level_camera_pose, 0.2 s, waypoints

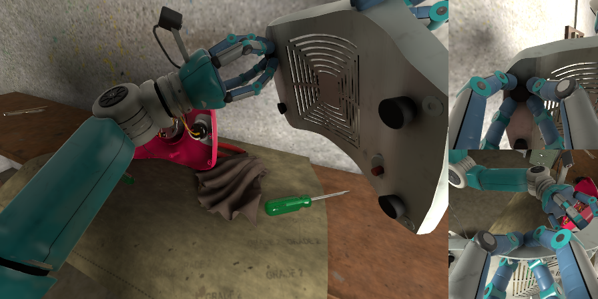R 120 -6 218, -85 52 11, 39 46 80, 0, tips 0 -8 122, 9 0 120, 0 5 122, -5 0 121. L 59 51 343, 91 -34 24, -5 -67 -74, 19, tips 0 14 123, 18 0 124, 0 -18 124, -14 0 124. Head 26 31. Camera 326, 0 52 85, 100 0 0
R530498305415552511539546580000t500500500i500500500m500500500r500500500 L515513336591466524495433426019t500500500i500500500m500500500r500500500 E500500

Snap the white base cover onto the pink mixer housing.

R530498304415552510538546580000t498529474i468499469m497463457r534499465 L515513336591466524495433426014t500494500i499500499m500501499r502500500
